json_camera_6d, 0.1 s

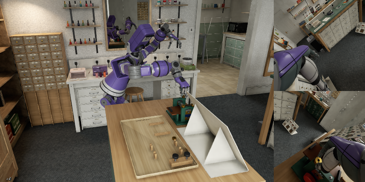R 336 33 1460, 3 93 38, 51 31 -80, 7, tips 11 32 124, 16 63 125, 7 45 63, -11 43 55. L 381 -442 2069, 2 93 37, -100 4 -3, 96, tips 15 12 123, 21 -106 124, 4 -106 125, -13 -107 122. Base. Camera 1580, -2 -93 -37
{"right": {"position": [0.336, 0.033, 1.460], "rotation": [0.860, -0.215, 0.463, 0.510, 0.313, -0.802], "gripper": 0.007, "thumb": [0.011, 0.032, 0.124], "index": [0.016, 0.063, 0.125], "middle": [0.007, 0.045, 0.063], "ring": [-0.011, 0.043, 0.055]}, "left": {"position": [0.381, -0.442, 2.069], "rotation": [0.040, 0.374, -0.927, -0.999, 0.035, -0.029], "gripper": 0.096, "thumb": [0.015, 0.012, 0.123], "index": [0.021, -0.106, 0.124], "middle": [0.004, -0.106, 0.125], "ring": [-0.013, -0.107, 0.122]}, "base": [0.000, 0.000, 0.000]}

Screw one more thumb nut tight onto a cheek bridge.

{"right": {"position": [0.336, 0.033, 1.459], "rotation": [0.926, -0.161, 0.342, 0.377, 0.345, -0.859], "gripper": 0.000, "thumb": [0.026, 0.073, 0.101], "index": [0.024, 0.022, 0.102], "middle": [0.007, 0.045, 0.063], "ring": [-0.011, 0.042, 0.056]}, "left": {"position": [0.381, -0.442, 2.069], "rotation": [0.040, 0.374, -0.927, -0.999, 0.035, -0.029], "gripper": 0.096, "thumb": [0.015, 0.012, 0.123], "index": [0.021, -0.106, 0.124], "middle": [0.004, -0.106, 0.125], "ring": [-0.013, -0.107, 0.122]}, "base": [0.000, 0.000, 0.000]}
